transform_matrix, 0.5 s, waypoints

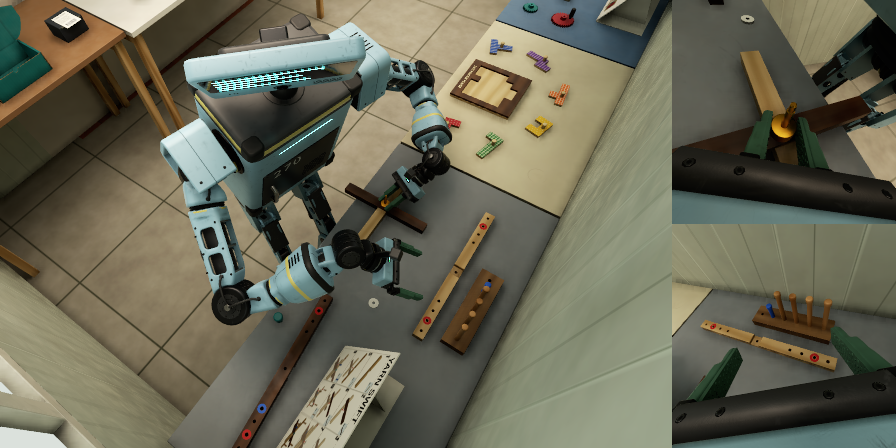R 537 12 222, 59 57 -57, 70 -71 0, 110. L 254 196 37, -22 -80 -56, -96 27 0, 29. Base. Camera 764 -405 1240, -40 31 -86, 66 75 -4
right matrix: 0.403 0.700 0.589 0.537 0.400 -0.714 0.575 0.012 0.823 0.004 -0.568 0.222; gripper: 0.110
left matrix: -0.154 -0.963 -0.220 0.254 -0.542 0.268 -0.797 0.196 0.826 -0.003 -0.563 0.037; gripper: 0.029
base: 0.000 0.000 0.000

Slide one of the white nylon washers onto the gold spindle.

right matrix: 0.403 0.700 0.589 0.538 0.400 -0.714 0.575 0.012 0.823 0.004 -0.568 0.222
left matrix: -0.153 -0.963 -0.220 0.254 -0.542 0.268 -0.797 0.196 0.826 -0.003 -0.563 0.036; gripper: 0.046
